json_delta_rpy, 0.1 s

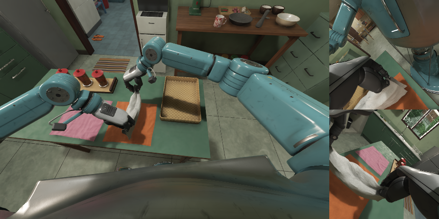R 500 93 938, 0 0 -100, 22 98 0, 0, tips 16 45 122, 21 59 124, 5 59 123. L 309 134 938, 0 0 -100, 22 98 0, 0, tips 15 -44 122, 23 -55 125, 4 -54 124. Base. Camera 134 -8 1348, 51 -5 -86, -10 -100 0

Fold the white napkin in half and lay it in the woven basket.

{"base": {"forward": 0.2, "left": 0.6, "turn_left": 0.0}}
